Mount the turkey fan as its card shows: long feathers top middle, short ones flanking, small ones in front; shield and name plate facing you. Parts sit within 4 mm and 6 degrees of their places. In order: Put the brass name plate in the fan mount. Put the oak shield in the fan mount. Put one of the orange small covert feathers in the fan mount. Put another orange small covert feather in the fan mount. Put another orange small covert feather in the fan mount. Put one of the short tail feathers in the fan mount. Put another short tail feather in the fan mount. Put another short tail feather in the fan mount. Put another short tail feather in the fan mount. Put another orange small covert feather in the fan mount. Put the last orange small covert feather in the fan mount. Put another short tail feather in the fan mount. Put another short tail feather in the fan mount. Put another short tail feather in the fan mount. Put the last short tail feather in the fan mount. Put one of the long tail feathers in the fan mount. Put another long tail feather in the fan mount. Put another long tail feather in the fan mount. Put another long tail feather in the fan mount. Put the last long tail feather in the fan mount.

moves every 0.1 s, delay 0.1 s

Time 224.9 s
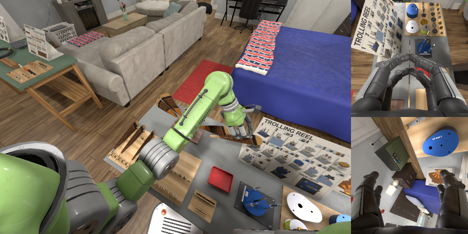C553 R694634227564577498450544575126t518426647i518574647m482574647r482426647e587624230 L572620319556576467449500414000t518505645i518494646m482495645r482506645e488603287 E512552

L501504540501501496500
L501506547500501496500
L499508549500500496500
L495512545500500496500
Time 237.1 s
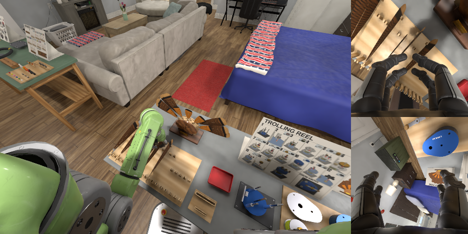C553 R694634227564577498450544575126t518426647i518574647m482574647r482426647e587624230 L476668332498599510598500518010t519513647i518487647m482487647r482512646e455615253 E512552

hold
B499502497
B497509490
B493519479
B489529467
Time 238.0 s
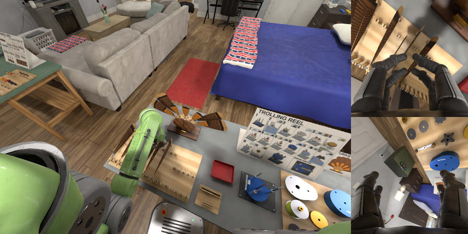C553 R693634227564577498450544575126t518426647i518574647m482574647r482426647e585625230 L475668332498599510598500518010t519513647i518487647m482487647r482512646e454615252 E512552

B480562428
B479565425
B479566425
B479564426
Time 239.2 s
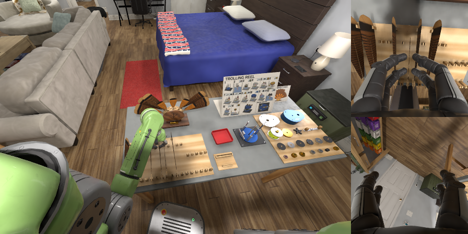C553 R695633227565576498450544575126t518426647i518574647m482574647r482426647e589624231 L477668333499599510598499518010t519513647i518487647m482487647r482512646e457615253 E512552

hold
hold
hold
hold
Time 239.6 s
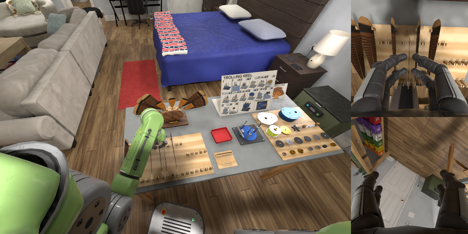C553 R694634227564577498450543575126t518426647i518574647m482574647r482426647e587624230 L476668332498599510598500518010t519513647i518487647m482487647r482512646e455615253 E512552

hold
hold
hold
hold
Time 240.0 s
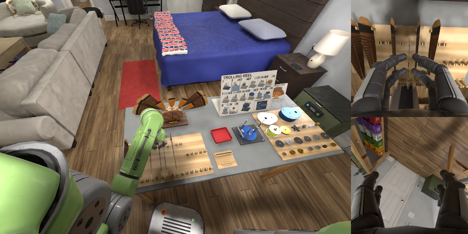C553 R694633227564576498450544575126t518426647i518574647m482574647r482426647e587624230 L476668332498599510598500518010t519513647i518487647m482487647r482512646e455615253 E512552

hold
hold
L498506499
L497512498
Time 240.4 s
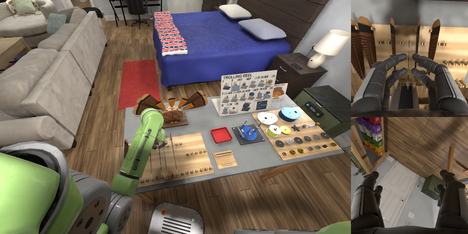C553 R694634227564577498450544575126t518426647i518574647m482574647r482426647e587624230 L476668332498599510598500518010t519513647i518487647m482487647r482512646e455615253 E512552

L497517498
L499520500m500501500
L499519500t500496498i500506498m500506498r500495498
L499515501t500499500i500501500m500501500r500499500
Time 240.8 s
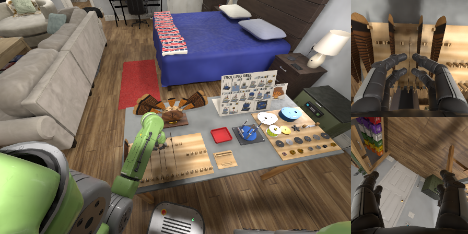C553 R694633227564577498450544575126t518426647i518574647m482574647r482426647e588624230 L476675332498599510598500518010t519513647i518487647m482487647r482512646e455618252 E512552

L499512501t500496499i500505498m500505498r500495498
L499509501t500494498i500509496m500509496r500491497
L498505500t500501501i500499501m500498501r500502501
Li500496502r500504502
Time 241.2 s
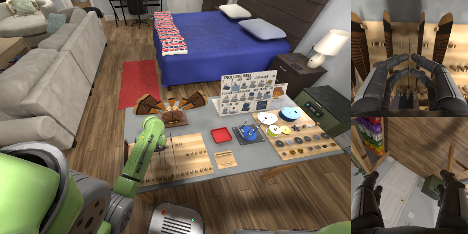C553 R694634227564577498450544575126t518426647i518574647m482574647r482426647e587624230 L476680333498599510598500518000t519509645i518492645m482493645r482507645e455620253 E512552

hold
hold
L499502499500501500500
L498504499
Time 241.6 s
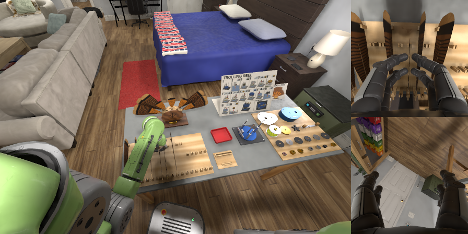C553 R694634227564577498450544575126t518426647i518574647m482574647r482426647e587624230 L476681333498599510598500518007t519511647i518489646m482489647r482511646e455620253 E512552

L498506500501501500500
L498508500
L499507500
L499505500
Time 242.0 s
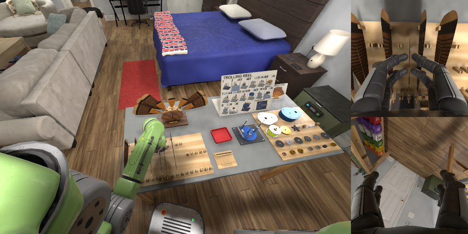C553 R694634227564577498450544575126t518426647i518574647m482574647r482426647e587624230 L476683333498599511599500517007t519511647i518489646m482489647r482511646e455621252 E512552

L499502500e501513502
hold
hold
Lt500497500i500502500m500503500r500498500
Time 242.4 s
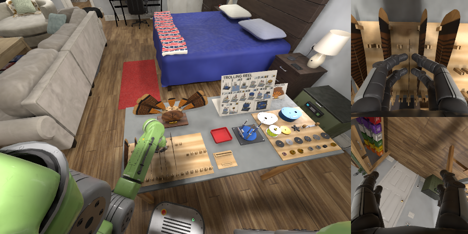C553 R694634227564577498450544575126t518426647i518574647m482574647r482426647e587624230 L476685333498599511599500517007t519511647i518489646m482489647r482511646e455622252 E512552

L498501500t500494500i500505500m500505500r500495500
Lm500505500
Lt500495500i500505500m500505500r500495500
L499500499t500493497i500509496m500510496r500491496
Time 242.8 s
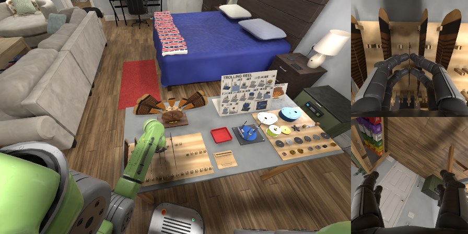C553 R694634227564577498450544575126t518426647i518574647m482574647r482426647e587624230 L476685333498599511599500517000t519507647i518491647m482492647r482508647e455622252 E512552

Lt500480489i500527484m500528483r500473484e501509501
Lt499470479i500541468m500542467r500460468
Lt499467475i500544462m500544461r500457463e500507502
Lm500544462r500458464
